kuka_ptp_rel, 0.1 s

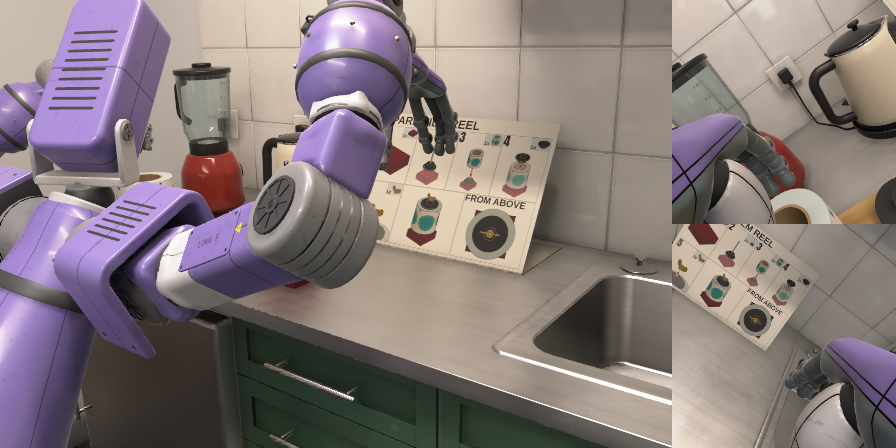R joints 58 110 26 103 113 -97 21, 352 -386 307, 0 0 -100, 100 0 0, 96, tips 15 -12 123, 21 106 124, 4 106 125, -13 107 122. L joints 139 88 -66 108 -94 81 -160, 476 420 218, 23 0 -97, -97 -1 -23, 45, tips 15 -17 125, 24 -77 126, 7 -77 126, -10 -40 66. Torso joints 324. Base. Camera -388 -886 482, 73 62 -29, 64 -77 -4

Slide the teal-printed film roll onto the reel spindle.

R: PTP_REL {A1 -0.05, A2 -0.02, A3 -0.03, A4 -0.06, A5 -0.03, A6 0.03, A7 -0.06}
L: PTP_REL {A1 -1.64, A2 2.33, A3 -1.16, A4 -0.56, A5 0.94, A6 -3.37, A7 -2.59}
L: GRIP(46.8)
L: SET_thumb({thumb_x -0.2, thumb_y 0.9, thumb_z 0.0})
